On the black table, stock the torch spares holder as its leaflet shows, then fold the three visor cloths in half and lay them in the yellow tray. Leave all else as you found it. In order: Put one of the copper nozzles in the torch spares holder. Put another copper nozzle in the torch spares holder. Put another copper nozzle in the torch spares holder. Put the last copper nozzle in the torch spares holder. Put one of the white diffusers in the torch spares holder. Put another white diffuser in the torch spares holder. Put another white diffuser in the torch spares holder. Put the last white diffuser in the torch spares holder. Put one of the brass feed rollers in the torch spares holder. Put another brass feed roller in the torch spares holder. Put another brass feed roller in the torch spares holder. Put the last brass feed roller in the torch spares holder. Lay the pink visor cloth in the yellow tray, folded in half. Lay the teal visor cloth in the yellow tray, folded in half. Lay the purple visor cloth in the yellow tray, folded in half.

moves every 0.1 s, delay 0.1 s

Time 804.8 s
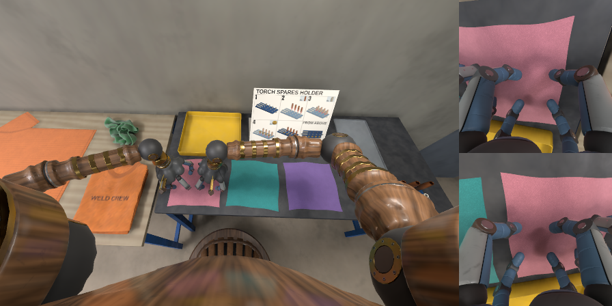C559 R478708332483599501433488573080t500450679i550500679m500550679r450500679e593629329 L442708333518598500428513432080t500550679i550500679m500450679r450500679e345610279

hold
hold
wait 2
R501500500 L501500499
R501501500 L501501499
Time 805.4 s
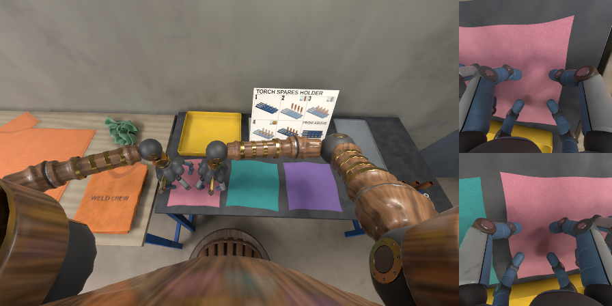C559 R478708332483599501433488573080t500450679i550500679m500550679r450500679e593629328 L441708333518598499428513432080t500549679i550500679m500450679r450500679e345610279

R500501499 Lt500501499
L502501499
Lt500501500
R501501499
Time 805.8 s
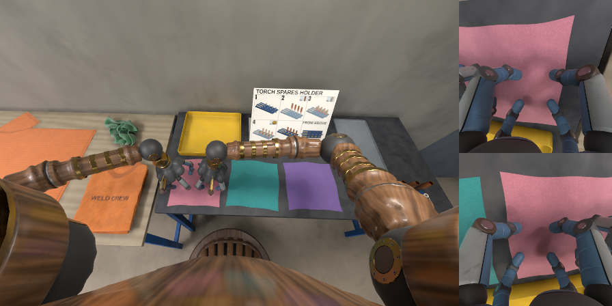C559 R478709332484599500433488573080t500450679i550500679m500550679r450500679e593629329 L441709333517598500428512431080t500550678i550500679m500450679r450500678e345610279

Rt500503500i498500500m500498500r503500500 L501501499t500497499i493500498m500507498r506499498
R502501499t500508500i492500500m500492500r508500500 L499501499t500487496i479500493m500521493r521500493
R504501499t500512500i488500500m500489500r512500500 L498501499t500476491i466500486m500535486r535500486
R505501499500500501500t500512500i488500500m500488500r512500500 L497500499t500473489i464500483m500536483r536500483
R505501499t500512500i488500500m500488500r512500500 L497499499t500480492i474500488m500526488r526500488
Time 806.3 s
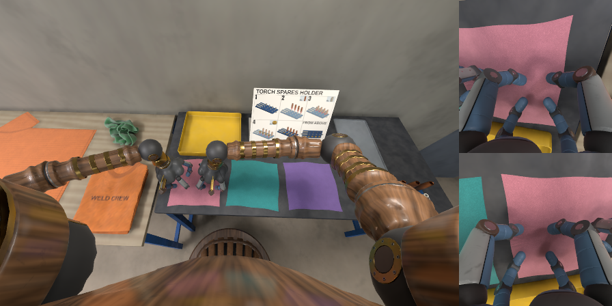C559 R478709332484599501433488573067t500457679i544500679m500543679r456500679e593629328 L441709333518598499428512432048t500537674i531500672m500469672r469500672e345610279

R505501499t500505499i493500498m500493498r507499498 L497500499t500514508i519500512m500481512r481500512
R505501499t500516493i478500490m500478490r523499490 L497500499t500514512i521499516m500480516r479500516
R505501499t500525487i465500480m500465480r536499479 L497500500i516499513m500484513r484499513
R504500498t500525486i465500479m500466479r535500478 L497500500t500498503m500497504r497500504
